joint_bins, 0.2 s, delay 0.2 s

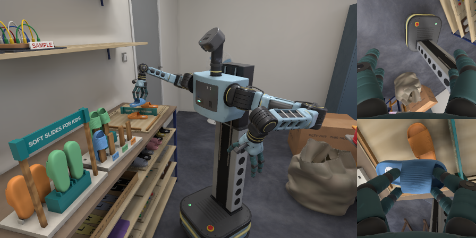R joints 119 119 -95 107 -88 102 -35, 300 -550 168, 23 11 -97, -87 -41 -26, 49, tips 18 -33 131, 19 33 131, -19 33 131, -19 -33 131. L joints 103 118 -94 123 -68 105 -78, 244 416 136, -14 -37 -92, 7 -93 36, 112, tips 19 66 131, 19 -66 131, -19 -66 131, -19 66 131. Torso joints 658. Base. Camera 829 897 594, -48 -80 -37, -86 52 -2

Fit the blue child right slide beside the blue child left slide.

128 128 128 128 128 128 128 104 128 128 128 128 128 128 128 128 128 128 128 128 128 128 128 128 128 128 128 255 128 128 128 128 128 128 128 128 128 128 128 128 128 129 129 128
